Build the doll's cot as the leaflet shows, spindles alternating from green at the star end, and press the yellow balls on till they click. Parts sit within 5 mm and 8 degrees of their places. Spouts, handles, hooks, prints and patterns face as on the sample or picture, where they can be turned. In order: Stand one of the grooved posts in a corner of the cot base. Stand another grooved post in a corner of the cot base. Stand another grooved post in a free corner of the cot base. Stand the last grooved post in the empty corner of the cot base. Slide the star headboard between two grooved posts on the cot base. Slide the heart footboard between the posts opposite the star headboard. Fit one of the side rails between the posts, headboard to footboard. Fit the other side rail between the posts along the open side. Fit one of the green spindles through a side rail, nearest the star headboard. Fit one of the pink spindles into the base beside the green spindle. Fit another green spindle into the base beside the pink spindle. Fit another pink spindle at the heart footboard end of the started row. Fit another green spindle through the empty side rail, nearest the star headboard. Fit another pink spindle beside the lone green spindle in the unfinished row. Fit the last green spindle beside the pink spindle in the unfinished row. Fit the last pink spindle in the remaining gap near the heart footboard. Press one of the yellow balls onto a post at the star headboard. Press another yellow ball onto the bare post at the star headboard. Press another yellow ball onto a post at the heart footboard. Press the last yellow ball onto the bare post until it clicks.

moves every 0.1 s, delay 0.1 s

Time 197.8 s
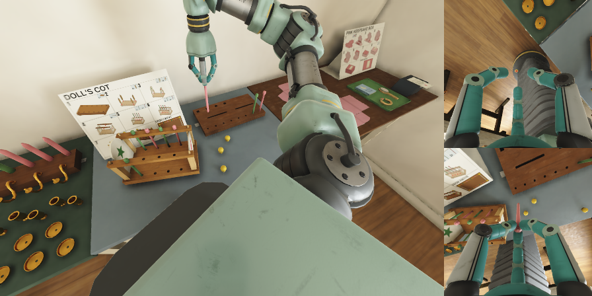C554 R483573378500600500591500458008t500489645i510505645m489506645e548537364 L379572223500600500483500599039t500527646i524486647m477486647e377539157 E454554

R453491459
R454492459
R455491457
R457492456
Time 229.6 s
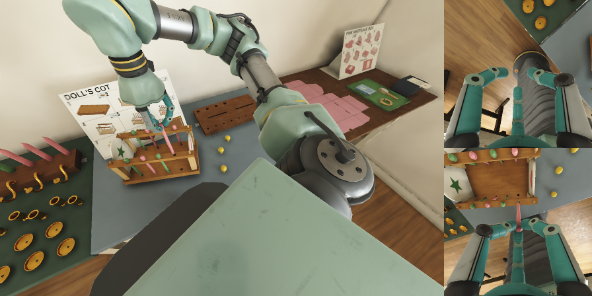C554 R457575325500600500591500458008t500489646i512507645m490506646e512539363 L379572223500600500483500599039t500527646i524486647m477486647e378539158 E454554

R501501499
R501503499
R501505500499500500500
R502505500
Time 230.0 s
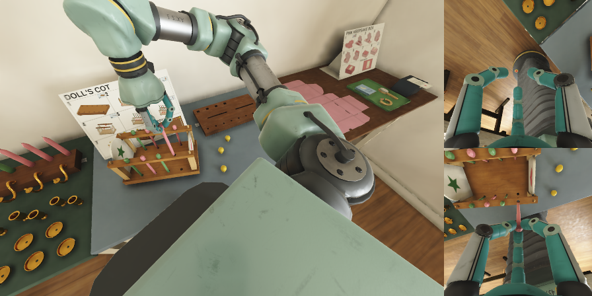C554 R457575325501600498591498458008t500489646i512507645m490506646e511540363 L379572223500600500483500599039t500527646i524486647m477486647e378539158 E454554

R502505500
R502505500
R502505500
R502499500i481489488m518490488
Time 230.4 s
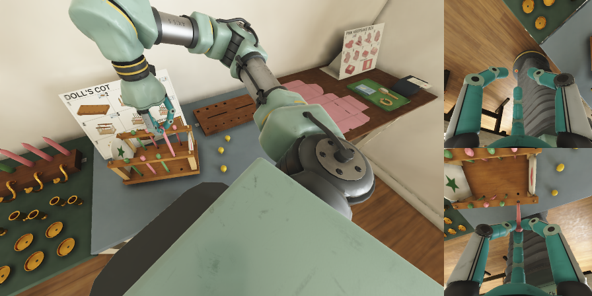C554 R457577325501600497591498458008t500489645i512507645m490507645e512541363 L379572223500600500483500599039t500527646i524486647m477486647e378539158 E454554

hold
hold
R501499500
hold
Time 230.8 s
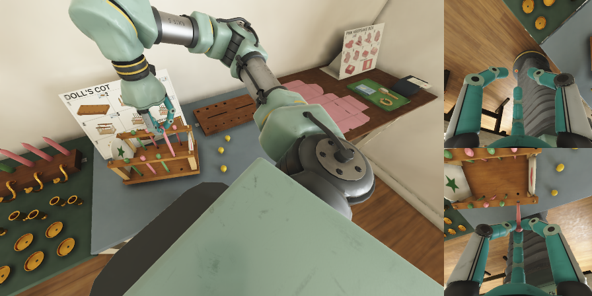C554 R457577325501600497591498458008t500489645i512507645m490507645e512541363 L379572223500600500483500599039t500527646i524486647m477486647e378539158 E454554

hold
R502495499i480489486m519489487
R502492500
R501491500
Rt501515492i479488487m520489487
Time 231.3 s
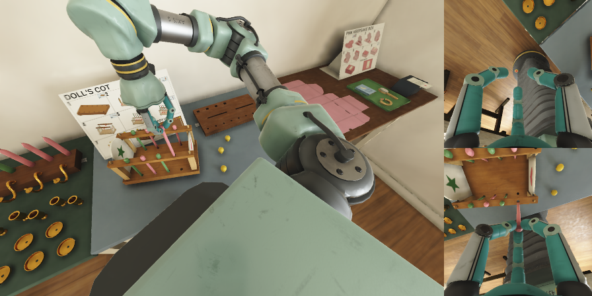C554 R457576325501600497591498458008t500489645i511507645m490506645e512540363 L379572223500600500483500599039t500527646i524486647m477486647e378539158 E454554

Ri479488486m521489486
R502499500
Rm520490487
Rt501514492i480489487m519490487
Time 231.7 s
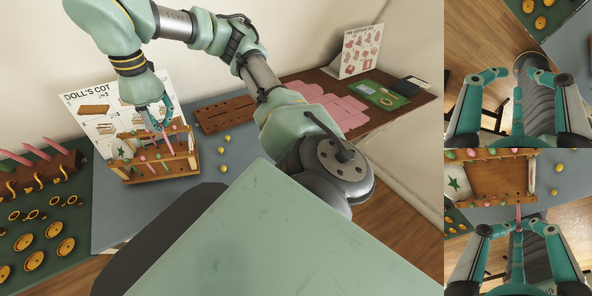C554 R457575325501600497591498458008t500489646i512507645m490506645e512539363 L379572223500600500483500599039t500527646i524486647m477486647e378539158 E454554

R502499499501500501500i481490488m518490488
R502499499502500501500t501514493
R502499499503500501500
R502499499503500501500
R502501499503500501500
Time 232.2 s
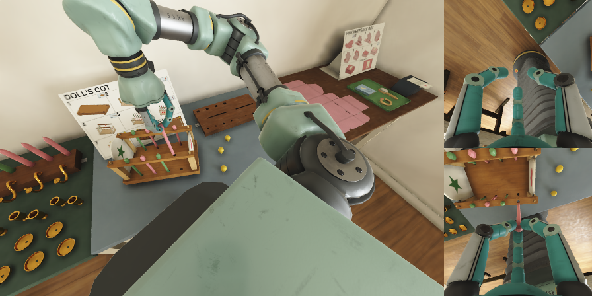C554 R457575325500600499591500458008t500489646i512507645m490506645e512539363 L379572223500600500483500599039t500527646i524486647m477486647e378539158 E454554

R502503499t501512494i483491490m517492490
R502505500t501511494i484491491m516492491
R502506500t501511494i485492491m515493491
R502505500t501510495m514493492
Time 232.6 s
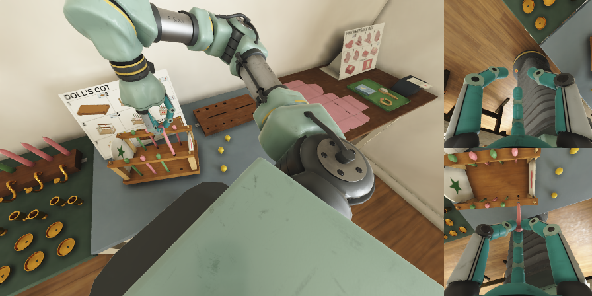C554 R457576325499600502591501458009t500489646i512507646m490507646e511539363 L379572223500600500483500599039t500527646i524486647m477486647e378539158 E454554

R501505500t501509495i486493492m513493492
R501505500t501509495
R502505500i487493493m513494493
R502503500t501509495i486493492
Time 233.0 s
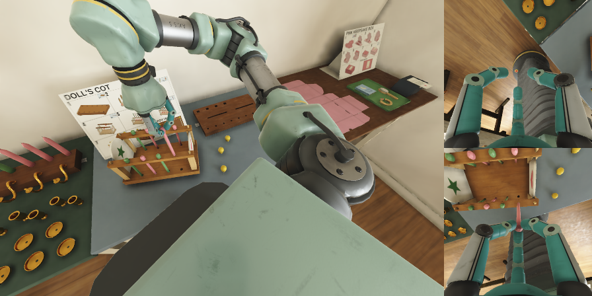C554 R457578325499600502591501458009t500489646i512507646m490507646e511541363 L379572223500600500483500599039t500527646i524486647m477486647e378539158 E454554

Rt501510495i485492491m514493492
hold
hold
R501507500
R501517500
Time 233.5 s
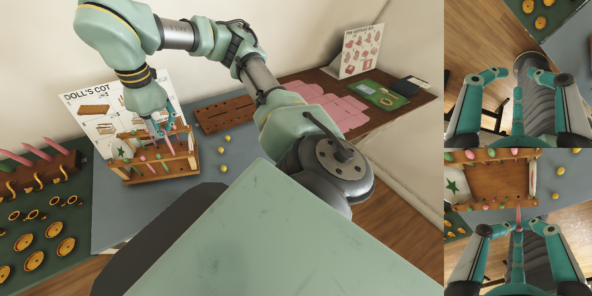C554 R457579325499600502591501458009t500489646i512507646m490507646e512541363 L379572223500600500483500599039t500527646i524486647m477486647e378539158 E454554

R502527500
R502532500
R502534500
R501535500
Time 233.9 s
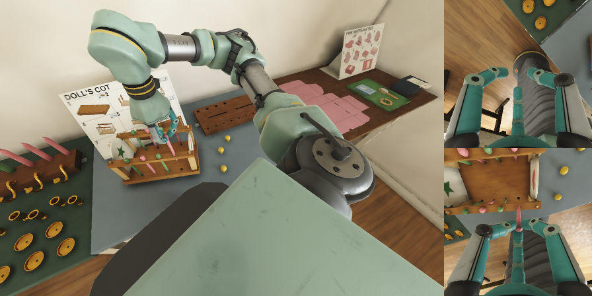C554 R457587325500600502591501458009t500489646i512507646m490507646e512547363 L379572223500600500483500599039t500527646i524486647m477486647e378539158 E454554

R501534500
R501532500
R502526500e504522500
R502519500e502518499
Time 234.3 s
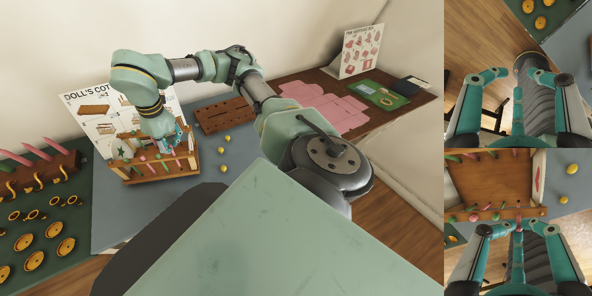C554 R457600325500600502591501458009t500489646i512507646m490507646e513556364 L379572223500600500483500599039t500527646i524486647m477486647e378539158 E454554

R501514500
R501513500
R501513499
R501511500
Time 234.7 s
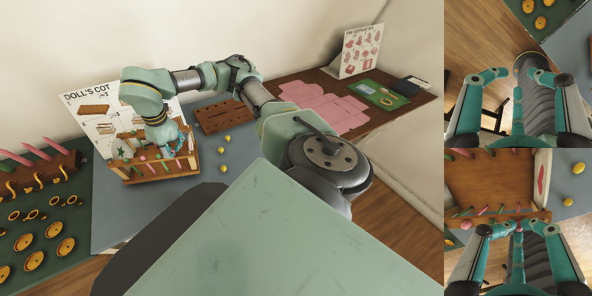C554 R457607325499600502591501458009t500489646i512507646m490507646e514561363 L379572223500600500483500599039t500527646i524486647m477486647e378539158 E454554

R502507500
hold
hold
hold
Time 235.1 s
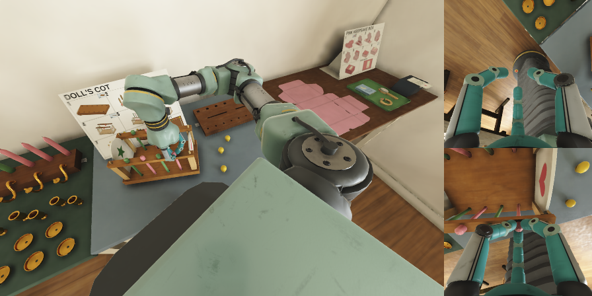C554 R457610325499600502591501458009t500489646i512507646m490507646e514563363 L379572223500600500483500599039t500527646i524486647m477486647e378539158 E454554

R501499500t500505498i492496496m507496496
R501498500t500501500i499500500m501500500
Rt500499500i501501500m499501500
R501497500t500497500i502501500m498501500
R501489499t500496499i503501499m497502499
